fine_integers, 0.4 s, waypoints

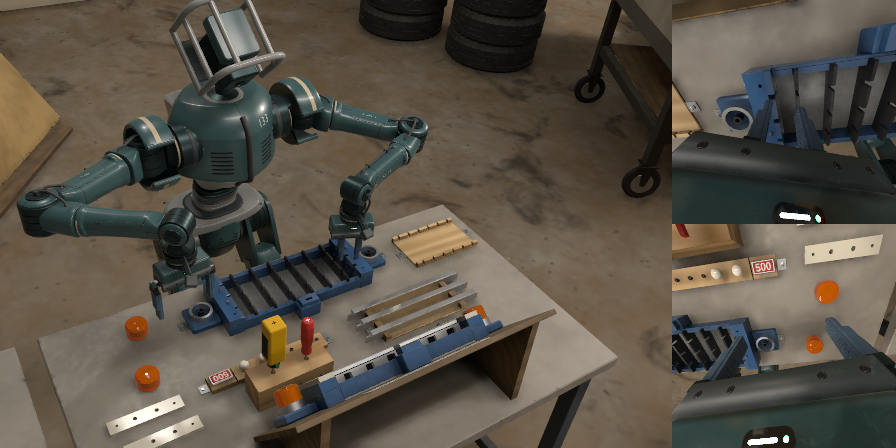R 401 -316 202, 0 1 -100, 0 -100 -1, 110. L 369 173 89, 0 0 -100, -45 -90 0, 32. Base. Camera 1432 -777 1296, -60 51 -61, 60 80 7
40113,-31593,20230,-31325,31,-74,11000,36851,17336,8882,30580,-7191,9,3224,0,0,0

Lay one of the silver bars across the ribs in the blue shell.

40112,-31579,20211,-31324,32,-72,11000,43266,20669,9316,27950,-14379,25,3224,-18,-3,0
